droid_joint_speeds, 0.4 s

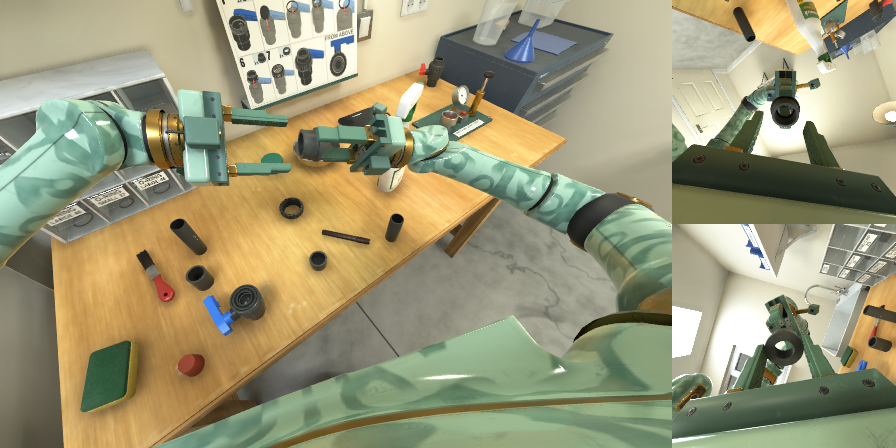R joints 47 51 -51 105 -27 55 -50, 442 -91 296, 1 97 25, 47 22 -86, 49. L joints 69 36 -60 110 126 -48 114, 440 -33 310, -2 -97 -25, 77 -17 62, 56. Torso joints 356. Base. Head -17 54. Camera 129 -21 533, 56 -17 -81, -30 -96 0

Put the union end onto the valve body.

[0.05, 0.02, -0.07, 0.00, 0.06, -0.01, -0.05, 0.58, -0.01, -0.16, -0.05, -0.05, -0.22, 0.08, 0.11, 0.49, 0.000, 0.000, 0.000, 0.000, 0.00, 0.00]
